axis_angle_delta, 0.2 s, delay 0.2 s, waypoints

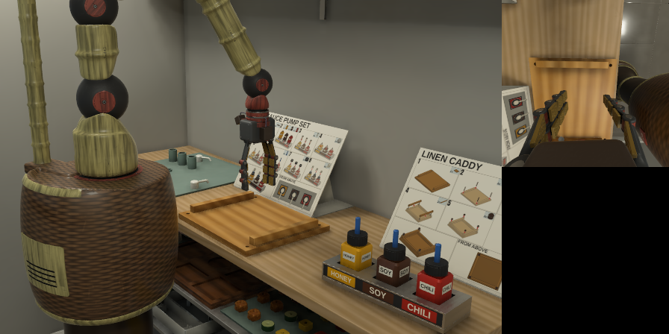R 357 -251 169, -1 -1 -100, -97 25 1, 77. Base. Camera -937 -1148 664, 78 56 -28, 58 -82 0

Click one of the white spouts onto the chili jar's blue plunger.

position: 2.6 10.1 -1.0; rotation: 0.23 -0.09 0.97 3.7
base: 0.0 -0.1 0.0
